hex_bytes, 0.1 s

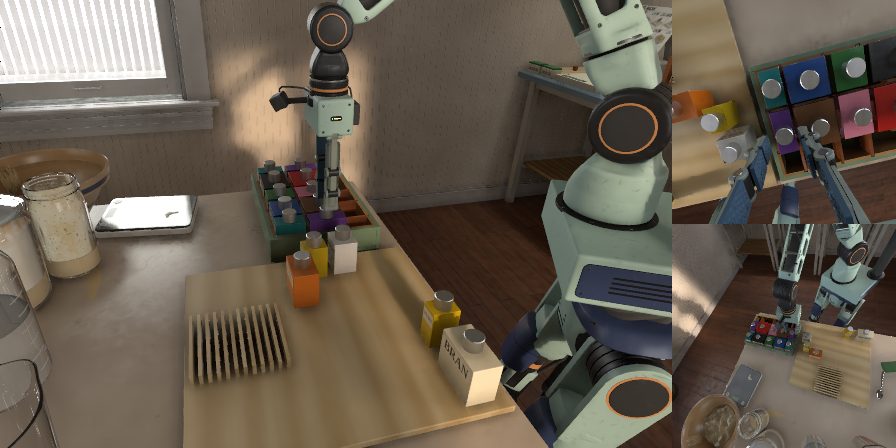R -9 365 763, -1 100 1, -28 -1 96, 41. Base. Camera 480, 1 49 87, 100 -2 0

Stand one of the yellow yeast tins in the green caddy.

85E74E78D800800800B41800800800
